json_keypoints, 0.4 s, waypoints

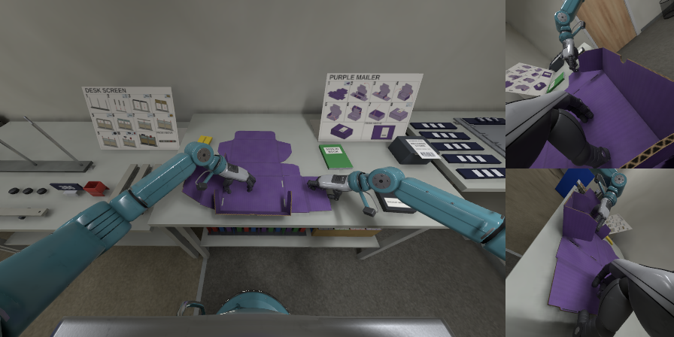R 490 -257 10, 17 2 -98, 47 88 10, 30, tips 15 15 108, 16 77 108, 6 44 74. L 503 50 17, 0 -1 -100, -15 99 -1, 60, tips 16 -8 124, 21 -82 125, 4 -84 125. Base. Head 0 50. Camera 149 -1 561, 64 0 -76, 0 -100 0
{"right": {"points": [469.2, -260.0, 128.2, 478.4, -279.3, 7.4, 501.8, -235.3, 12.6], "thumb": [14.8, 15.2, 107.6], "index": [15.9, 77.1, 107.8], "middle": [6.1, 43.6, 74.5]}, "left": {"points": [503.4, 51.7, 136.8, 497.0, 89.7, 16.5, 509.2, 11.1, 17.2], "thumb": [16.3, -8.3, 123.8], "index": [21.3, -81.9, 125.4], "middle": [4.3, -83.6, 124.8]}, "base": [0.0, 0.0, 0.000], "head": [0.001, 0.872]}

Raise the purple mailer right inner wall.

{"right": {"points": [468.0, -245.8, 163.3, 481.2, -256.5, 42.2, 502.1, -216.0, 49.8], "thumb": [17.4, 18.9, 105.6], "index": [15.7, 77.2, 107.9], "middle": [6.1, 43.6, 74.1]}, "left": {"points": [502.6, 54.1, 119.9, 495.7, 93.2, 0.1, 507.9, 16.0, -0.4], "thumb": [15.5, -10.8, 124.3], "index": [20.6, -83.4, 125.8], "middle": [4.3, -84.0, 124.9]}, "head": [0.004, 0.873]}
